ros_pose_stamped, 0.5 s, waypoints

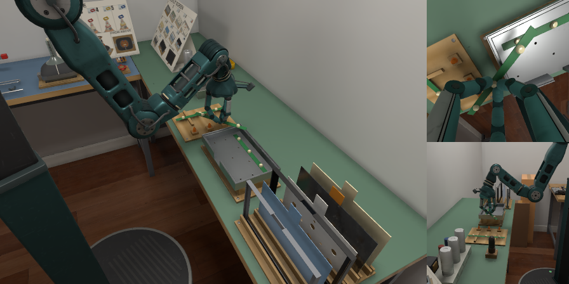R 451 -86 94, -13 -3 -99, -96 -26 14, 5, tips 0 -19 152, 6 3 152, -6 4 151. Base. Camera -116 -620 643, 54 54 -64, 70 -71 -1
pose: {position: {x: 0.4505, y: -0.0864, z: 0.0938}, orientation: {x: 0.793, y: -0.606, z: -0.044, w: 0.052}}
gripper: {position: 0.0053}
thumb: {thumb_x: 0.0000, thumb_y: -0.0188, thumb_z: 0.1516}
index: {index_x: 0.0059, index_y: 0.0034, index_z: 0.1517}
middle: {middle_x: -0.0062, middle_y: 0.0036, middle_z: 0.1511}
base: {forward: 0.0000, left: 0.0000, turn_left: 0.000}

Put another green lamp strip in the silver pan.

pose: {position: {x: 0.4187, y: -0.1683, z: 0.0913}, orientation: {x: 0.668, y: -0.741, z: -0.056, w: 0.045}}
gripper: {position: 0.0005}
thumb: {thumb_x: 0.0000, thumb_y: -0.0085, thumb_z: 0.1469}
index: {index_x: -0.0060, index_y: -0.0035, index_z: 0.1442}
middle: {middle_x: 0.0063, middle_y: -0.0030, middle_z: 0.1432}
